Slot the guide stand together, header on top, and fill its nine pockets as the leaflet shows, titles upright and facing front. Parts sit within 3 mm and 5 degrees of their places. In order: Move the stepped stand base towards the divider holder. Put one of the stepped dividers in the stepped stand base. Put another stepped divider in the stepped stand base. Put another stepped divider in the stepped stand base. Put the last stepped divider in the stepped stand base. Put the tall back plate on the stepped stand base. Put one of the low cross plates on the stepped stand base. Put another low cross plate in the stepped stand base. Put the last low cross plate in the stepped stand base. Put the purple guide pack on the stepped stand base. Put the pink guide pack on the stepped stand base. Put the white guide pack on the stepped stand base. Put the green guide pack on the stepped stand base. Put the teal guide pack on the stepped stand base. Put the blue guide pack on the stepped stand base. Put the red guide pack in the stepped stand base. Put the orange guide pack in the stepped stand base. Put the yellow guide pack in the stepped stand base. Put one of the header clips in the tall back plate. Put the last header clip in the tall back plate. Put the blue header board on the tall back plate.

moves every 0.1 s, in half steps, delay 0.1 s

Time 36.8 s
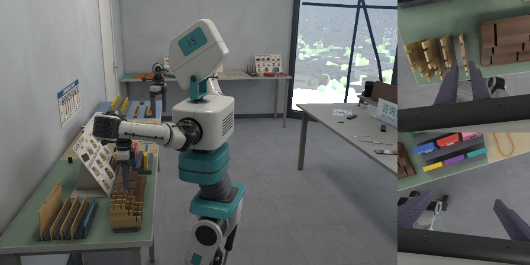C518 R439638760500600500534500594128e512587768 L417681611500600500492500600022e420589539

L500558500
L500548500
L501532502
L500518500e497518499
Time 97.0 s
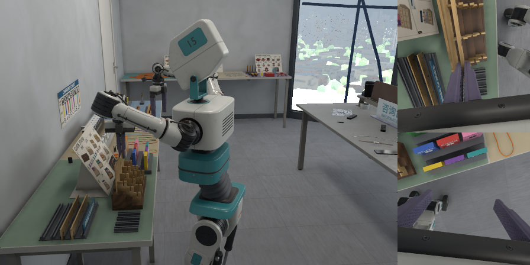C518 R439638760500600500534500594128e512587768 L408660641500600499600500508004e413577568

L501554502e490520507
L501536502
L500522500
L500514500
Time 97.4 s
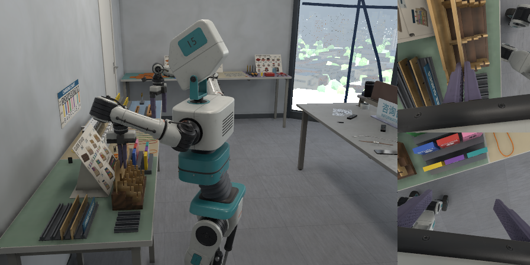C518 R439638760500600500534500594128e512587768 L408671642500600499600500508004e410582570

hold
hold
hold
L500502500
L500506500
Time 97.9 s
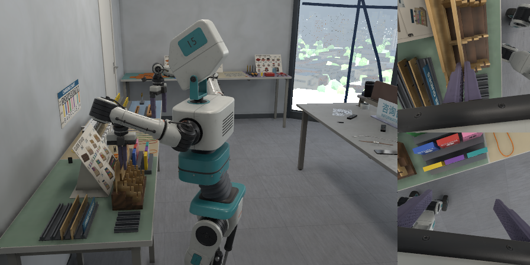C518 R439638760500600500534500594128e512587768 L408672642500600499600500508004e410583571

L500510500
L500512500501500502500
L500512500
L499510498
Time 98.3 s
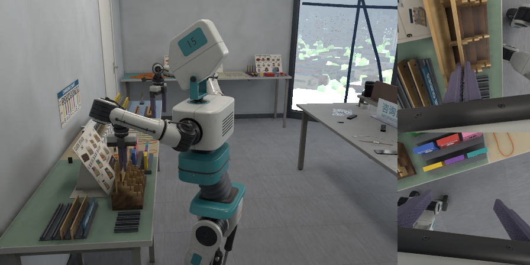C518 R439638760500600500534500594128e512587768 L408675642499600500600501508004e410584571

L500510500
L500512500
L500512500
L500510500
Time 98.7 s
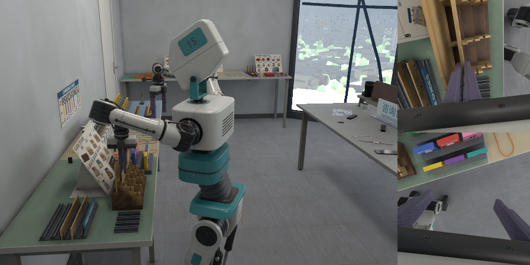C518 R439638760500600500534500594128e512587768 L408677642499600500600501508004e409585571

L500510500
L500510500
L500510500
L500512500
